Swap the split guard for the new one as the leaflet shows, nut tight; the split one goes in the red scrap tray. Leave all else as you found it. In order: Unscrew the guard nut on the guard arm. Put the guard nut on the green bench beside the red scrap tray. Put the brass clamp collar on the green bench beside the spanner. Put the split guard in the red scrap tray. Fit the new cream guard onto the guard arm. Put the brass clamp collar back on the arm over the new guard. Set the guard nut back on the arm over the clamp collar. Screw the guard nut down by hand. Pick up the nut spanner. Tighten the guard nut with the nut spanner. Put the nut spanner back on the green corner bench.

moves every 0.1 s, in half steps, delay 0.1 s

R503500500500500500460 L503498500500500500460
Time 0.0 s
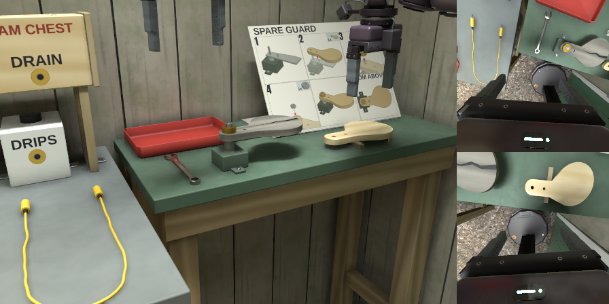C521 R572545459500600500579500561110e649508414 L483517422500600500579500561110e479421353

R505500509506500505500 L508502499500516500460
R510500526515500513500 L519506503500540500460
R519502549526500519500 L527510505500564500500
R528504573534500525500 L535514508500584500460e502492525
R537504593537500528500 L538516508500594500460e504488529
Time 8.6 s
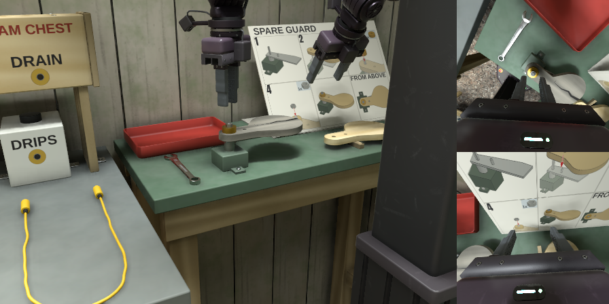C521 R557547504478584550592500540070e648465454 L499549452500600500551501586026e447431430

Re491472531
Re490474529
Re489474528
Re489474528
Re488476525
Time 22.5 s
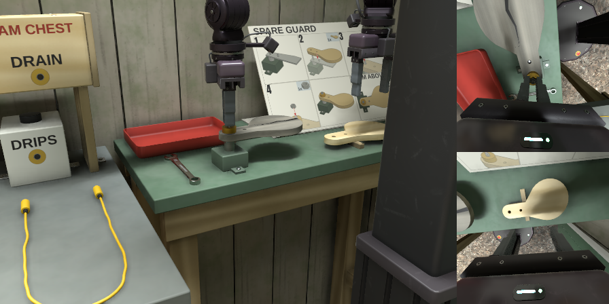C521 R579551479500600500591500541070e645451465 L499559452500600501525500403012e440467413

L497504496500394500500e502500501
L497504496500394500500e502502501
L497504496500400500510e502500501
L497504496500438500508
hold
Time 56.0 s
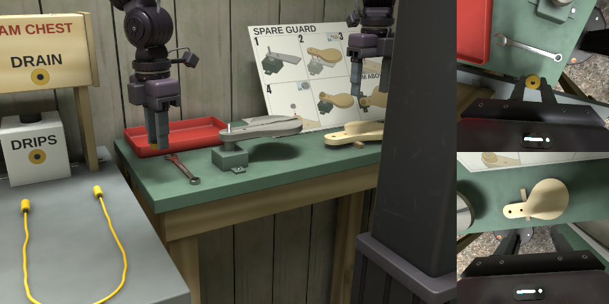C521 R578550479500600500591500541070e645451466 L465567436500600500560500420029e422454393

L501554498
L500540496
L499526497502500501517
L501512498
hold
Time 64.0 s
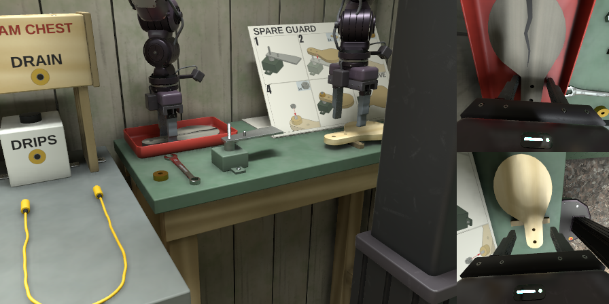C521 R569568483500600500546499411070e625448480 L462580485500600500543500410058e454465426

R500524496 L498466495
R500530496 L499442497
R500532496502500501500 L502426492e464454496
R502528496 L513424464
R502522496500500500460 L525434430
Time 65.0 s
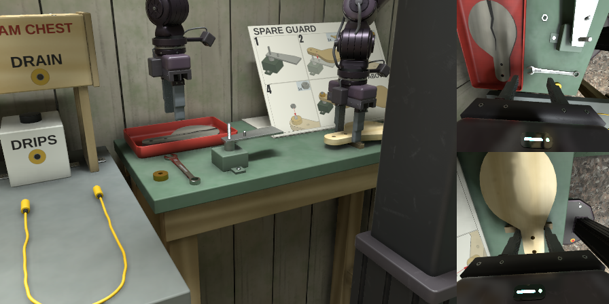C521 R569578482500600500546500411044e622454480 L471556457500600500543500410058e427451405

R501498498500500500490 L475500388
R501498498500500500490 L468500402
R498498499500500500490 L466502419
R500500500 L473504440
L483502461
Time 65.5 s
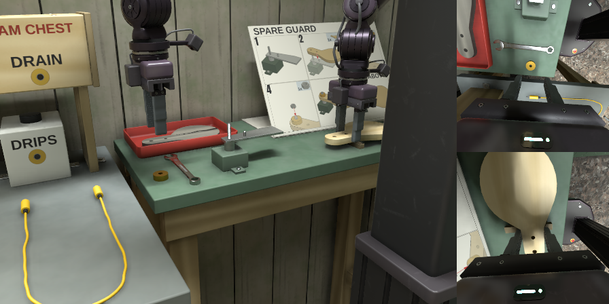C521 R569578482500600500546500411044e622454480 L464556431500600500543500410046e418448384

L494500481
hold
hold
hold
hold
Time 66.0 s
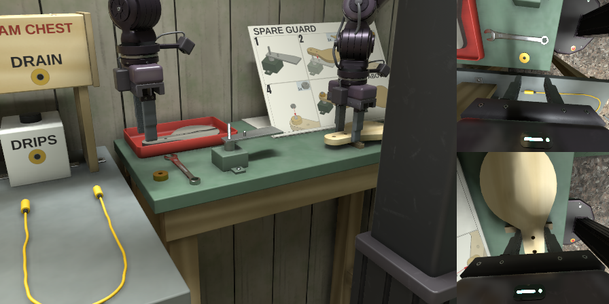C521 R569578482500600500546500411044e622454480 L462557427501600500543499410046e418448382

hold
hold
R503500499 L502498501
R504500500
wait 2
R501500498
R501498498
R501486498
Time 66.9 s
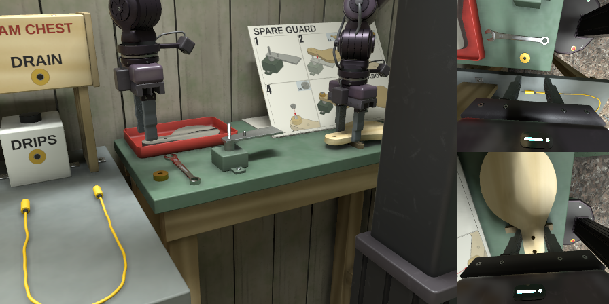C521 R570578483500600500546500411044e622454480 L462557428500600500543499410046e418448382

R501470498
R496454498
R490446493
R471444486
R451446478
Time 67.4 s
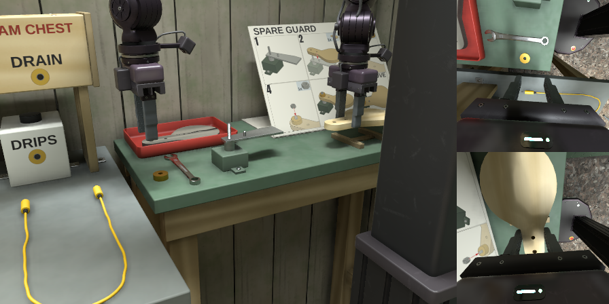C521 R568568482500600500546500411044e625449480 L462557428500600500543499410046e418448382

R426454469498502499500
R407462462e420504528
R397470456501502498500e405508527
R397476456e399514520
R398482455e397516510 Le501496507
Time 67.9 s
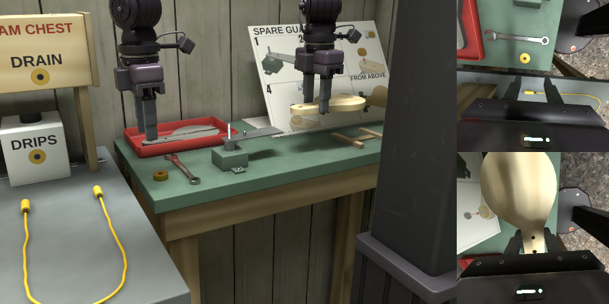C521 R542557471500600500544500410044e604450487 L462557428501600500543499410046e418448382

R399486455e396516503
R410490461500502500500
R425494466
R447496476
R467496486501500503500
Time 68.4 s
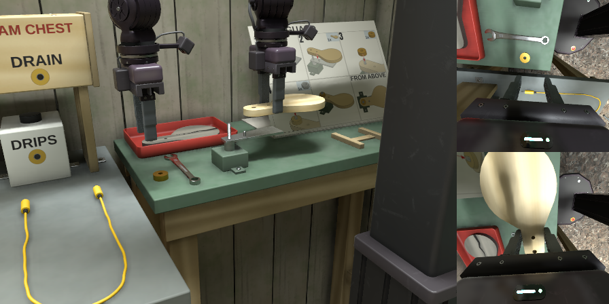C521 R520555462501600500543499410044e584453486 L462557428501600500543499410046e418447382

R487498494
hold
hold
R504498497
R500498496
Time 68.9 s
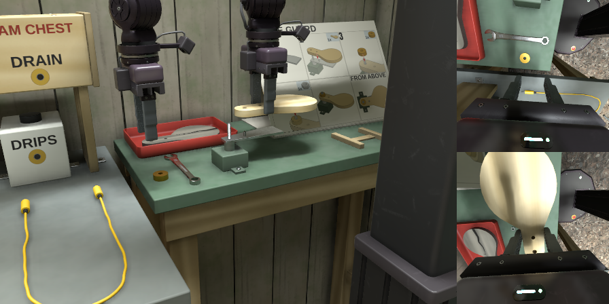C521 R517555461500600500543500410044e580454485 L462557428501600500543499410046e418447382

R488500492501500498500
R477502487
R469504482
R467504482500502500500
R479504488
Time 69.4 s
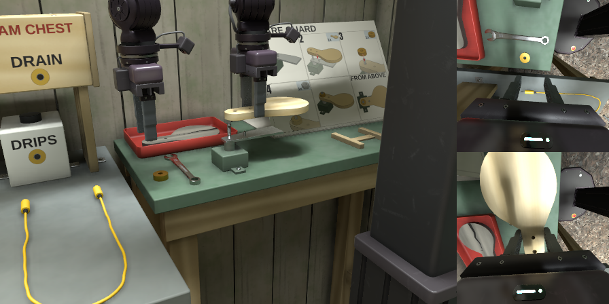C521 R511556458501600500543500410044e574455483 L462557428501600500543499410046e418447382

R494506495
R501510498
R503510499
R504512500
R503516499
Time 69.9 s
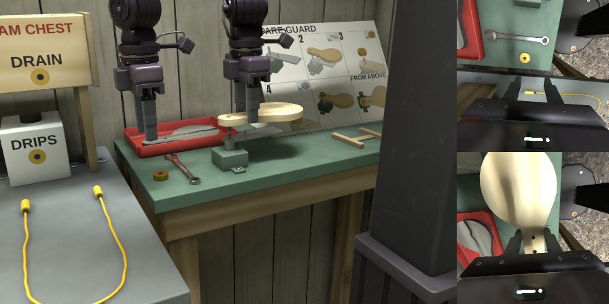C521 R509559457500600500543500409044e570458481 L462557428501600500543499410046e418448382

R503518499
R503518499
R503518499
R504516497
R504514497
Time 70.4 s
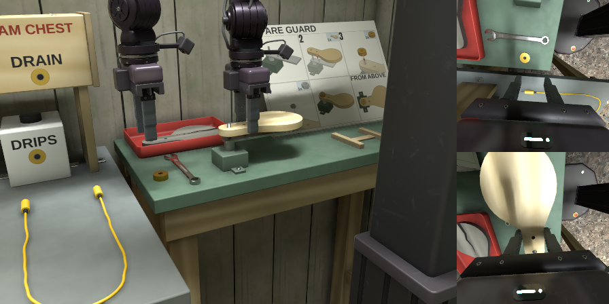C521 R508564457500600500543500410044e570460480 L462557428501600500543499410046e418448382

R503512499
hold
hold
R503502499500500500520
hold
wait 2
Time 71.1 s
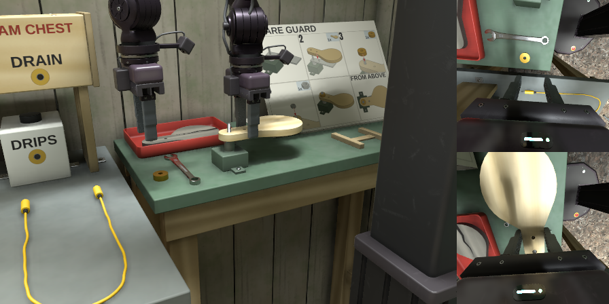C521 R508566457500600500542500409044e569461479 L462557428501600500543499410046e418447382

hold
hold
R504494497
R504482497
R506466501
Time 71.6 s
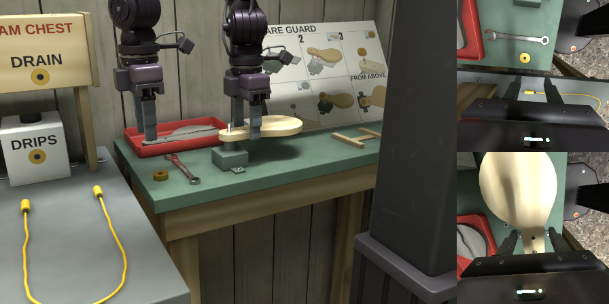C521 R508566457500600500542500409064e569461479 L462557428501600500543499410046e418448382

R522448506
R542440514
R578460527
R610484536 L506498501
R621496539 L510500512502492501500
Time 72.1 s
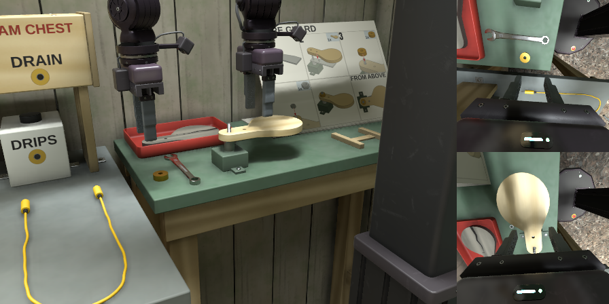C521 R521554461500600500542500409064e587453486 L462557428501600500543499410046e418448383

R620498541 L513506524502484501500
R620498541 L515522534500476500500
R619496538 L517538539500474500500
R619496540 L512554526500482500500
R617496539 L506562510
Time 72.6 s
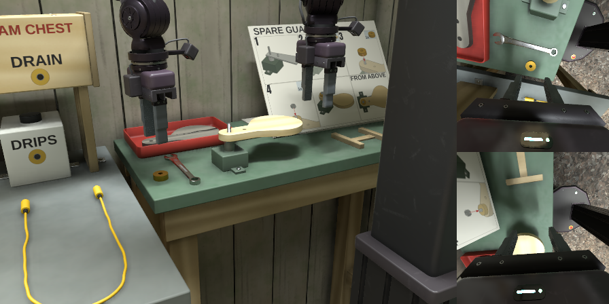C521 R551553472500600500542500409064e614447485 L465562435500600500557500418046e421452390

R607496532 L501552498e515522520
R592496527e570476461 L500534496502500501500
R566498519 L498514499
R541498516 L499504497
R519498507
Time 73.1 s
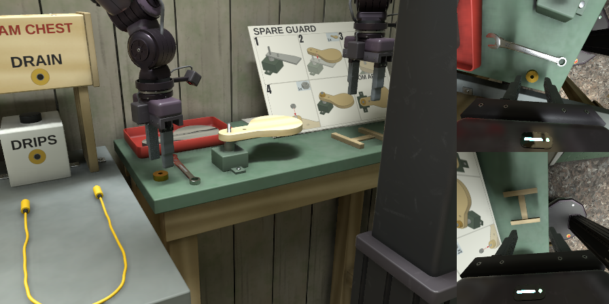C521 R577553481500600500543500410064e638441474 L466574436500600500560500420046e424457394

hold
R499500497
hold
hold
hold
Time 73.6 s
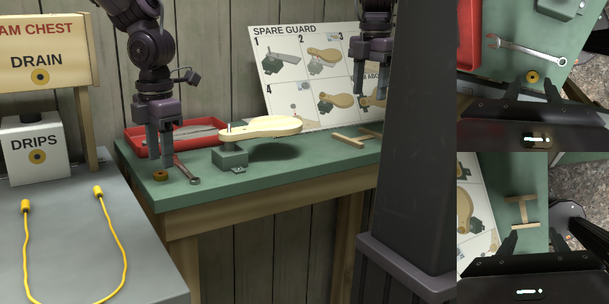C521 R579553482500600500542500409064e640440473 L466574436500600500560500420046e424458394

hold
R499498497
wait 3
L498510499
L498520499
L499524497
L499522497
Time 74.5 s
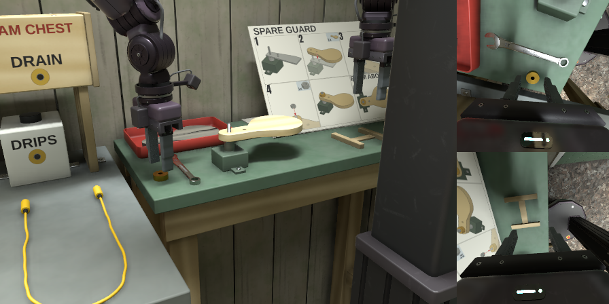C521 R579553482500600500542500409064e640440473 L465576437500600500560500420046e425459395

L498520499
L499516497
L499508497
L501502498
hold
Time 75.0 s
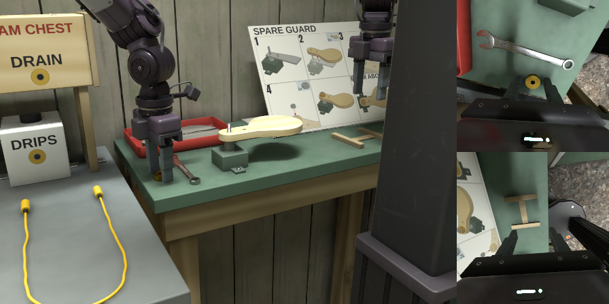C521 R579553482500600500542500409064e640440473 L465581436500600500560500420046e426461395

hold
L500500500499500502460
L501500498499500502460
L501498498500500500460
hold
hold
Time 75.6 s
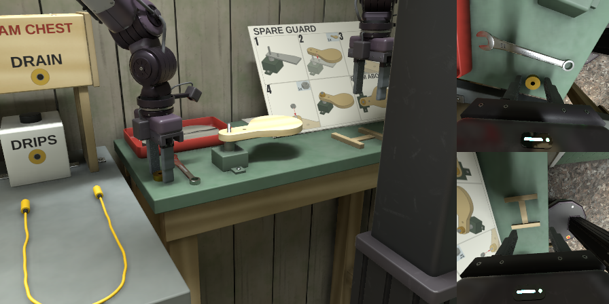C521 R579553482500600500542500409064e640440473 L465581437499600500560500420045e426462396

L499500497500500500470
hold
hold
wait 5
L501482498
L501460498
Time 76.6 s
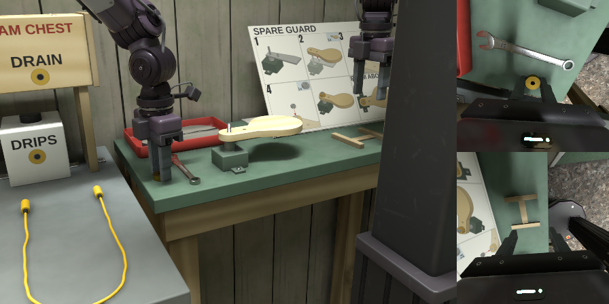C521 R579553482500600500542500409064e640440473 L465581436500600500560500420029e426462396

L500432500
L501410498
L512402503500498500500e484456497
L529410510500494500500e495464515
R501498498 L554446522500490500500
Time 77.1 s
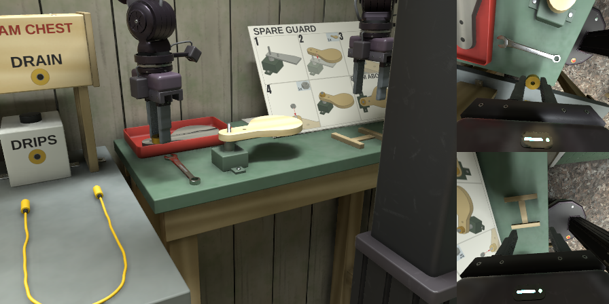C521 R579553482500600500542500409064e640440473 L467559437500600500561501421029e422453392

L574482531498488499500
L583500536498486499500
L582502538500486500500
L581500535502488501500
L576500530502488501500e554518562
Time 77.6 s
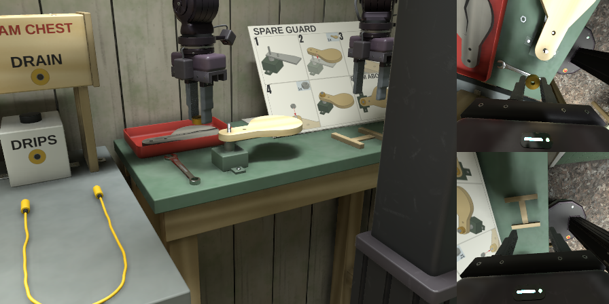C521 R579553482500600500542500409064e640440473 L487555447500600500570500429029e430456407

L560500523500490500500e546514547
L540500515500492500500e532508531
L519500507
hold
L499498497501500498500
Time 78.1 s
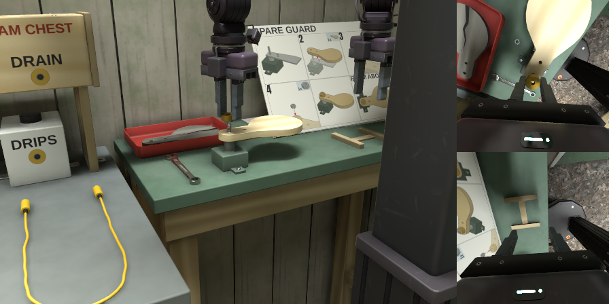C521 R580553482500600500542500409064e640440473 L499556453499600500575500434029e440459418

hold
L499500497
L501504498
L501510498
L499512497
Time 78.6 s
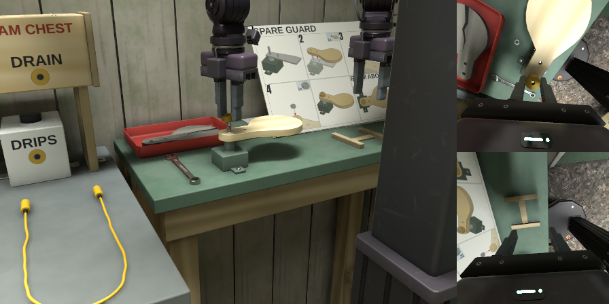C521 R579553482500600500542500409064e640440473 L500557453500600500575500434029e440459418

L500510496
L499506497
hold
hold
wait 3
L497498496
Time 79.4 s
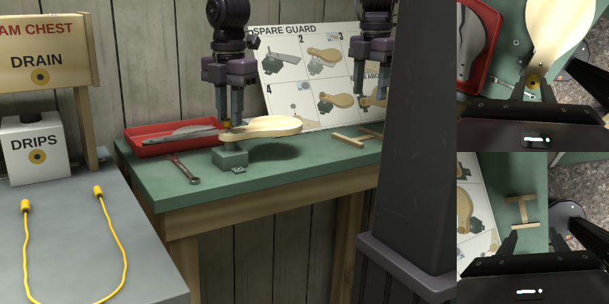C521 R580553482500600500542500409064e640440473 L500559453500600500575500434029e441461418

hold
hold
hold
L499506497
L499514497
L500518496
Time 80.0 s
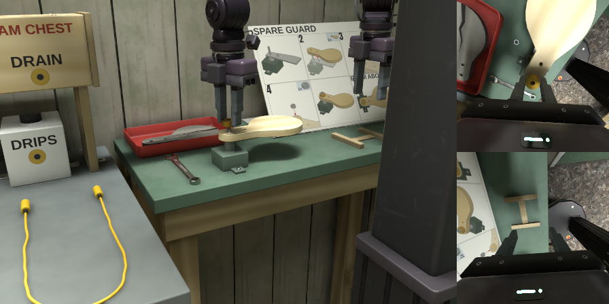C521 R579553482500600500542500409064e640440473 L499559453500600500575500434029e441461418

L500516496
hold
hold
L497500496500500500511
hold
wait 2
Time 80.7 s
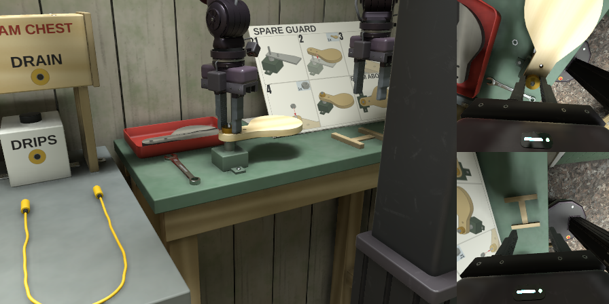C521 R580553482500600500542500409064e640440473 L499562452500600500575500434029e441462418

hold
hold
L501496498
L501486498
L501474503
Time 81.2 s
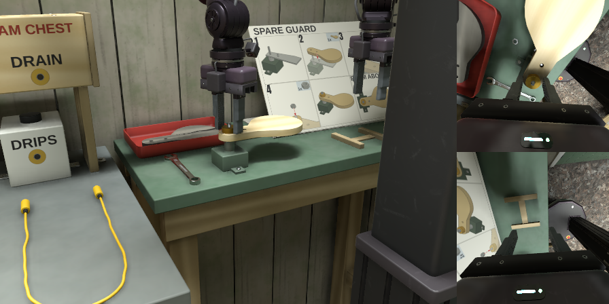C521 R579553482500600500542500409064e640440473 L499562452500600500575500434040e441462418

L501466521500494500500
L502466541500486500500
L503480571500480500500
L506500588500476500483
L506528570500480500500
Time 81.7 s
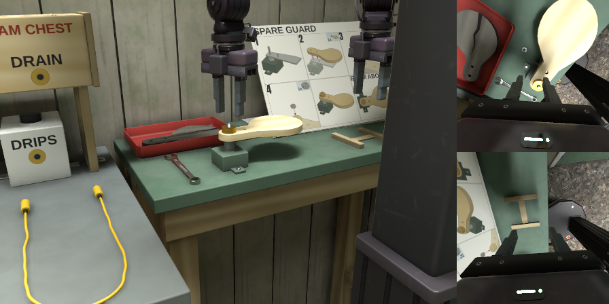C521 R579553482500600500542500409064e640440473 L500555462500600500581500441040e444460422

L503554539500488500500e541516520
L497566514
L498564499503498499500
L498552495
L497536496
